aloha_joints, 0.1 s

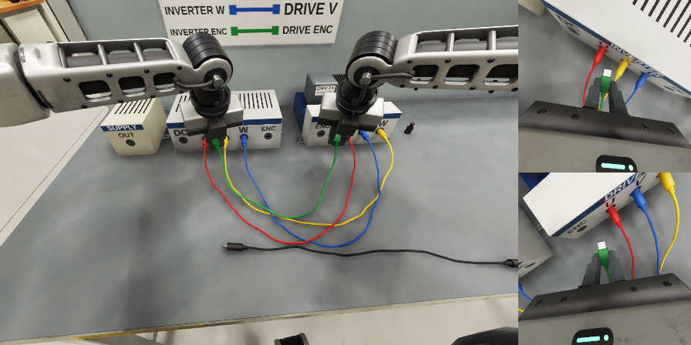R joints 109 55 -112 109 -102 77 -99, 486 -276 79, 31 -15 -94, -44 -90 0, 16. L joints 96 11 -97 82 -103 82 -98, 530 9 80, 34 6 -94, 17 -98 0, 16. Torso joints 374. Base. Head -11 46. Camera 119 -15 388, 68 -13 -72, -19 -98 0
[1.677, 0.194, -1.688, 1.431, -1.800, 1.440, -1.705, 0.14, 1.901, 0.955, -1.959, 1.900, -1.775, 1.337, -1.721, 0.14, 0.374, 0.000, 0.000, 0.000, -0.191, 0.802]

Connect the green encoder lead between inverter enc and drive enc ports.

[1.664, 0.080, -1.679, 1.333, -1.799, 1.403, -1.816, 0.00, 1.892, 1.002, -1.957, 1.863, -1.762, 1.269, -1.962, 0.00, 0.375, 0.000, 0.000, 0.000, -0.191, 0.802]
